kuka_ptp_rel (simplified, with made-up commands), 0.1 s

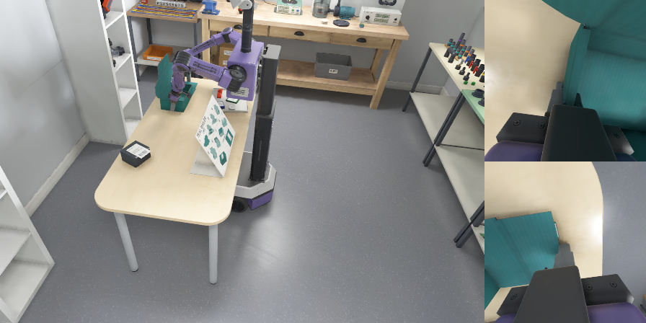R joints 85 55 71 84 -69 -79 50, 536 -343 13, 0 -1 -100, 4 -100 1, 0. L joints 112 8 35 97 -76 -43 97, 516 79 20, 25 2 -97, 4 -100 -1, 13. Torso joints 708. Base. Camera -256 1954 1315, 11 -74 -66, -98 -19 6

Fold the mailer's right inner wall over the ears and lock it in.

R: PTP_REL {A1 0.68, A2 0.07, A3 -0.02, A4 0.26, A5 0.84, A6 -0.77, A7 0.39}
L: GRIP(3.8)
